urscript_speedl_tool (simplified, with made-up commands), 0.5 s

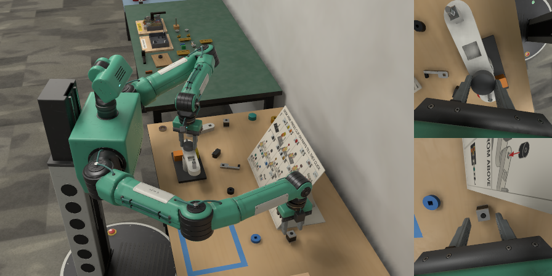R 292 1263 1155, 1 100 0, 94 -1 33, 51. L -86 1185 1546, 1 100 2, -95 0 31, 45. Base. Camera 1325, 0 60 80, 100 1 0

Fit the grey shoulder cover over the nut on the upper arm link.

right: speedl(in_tool([0.000, 0.000, 0.000, 0.00, 0.00, 0.00]), a=5)
right: rq_move(137)
left: speedl(in_tool([0.001, 0.000, 0.014, 0.00, 0.00, 0.00]), a=5)
left: rq_move(175)
set_base([0.000, 0.000, 0.000])
